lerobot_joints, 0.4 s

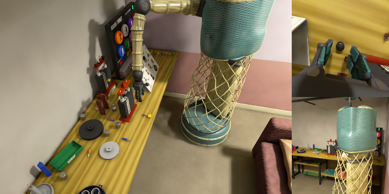R joints 106 10 15 93 -53 -21 98, 733 -179 67, 1 0 -100, 79 61 1, 54. Torso joints 836. Base. Camera 1274 908 1194, -35 -64 -69, -84 54 -7
{"j1.pos": 105.6, "j2.pos": 9.6, "j3.pos": 14.8, "j4.pos": 92.9, "j5.pos": -53.4, "j6.pos": -20.8, "j7.pos": 98.4, "grip.pos": 48, "t1.pos": 835.9, "forward.pos": 0.0, "left.pos": 0.0, "turn_left.pos": 0.0}

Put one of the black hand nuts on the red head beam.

{"j1.pos": 104.5, "j2.pos": 9.5, "j3.pos": 14.8, "j4.pos": 91.9, "j5.pos": -53.3, "j6.pos": -20.7, "j7.pos": 98.0, "grip.pos": 48, "t1.pos": 835.7, "forward.pos": 0.0, "left.pos": 0.0, "turn_left.pos": 0.0}
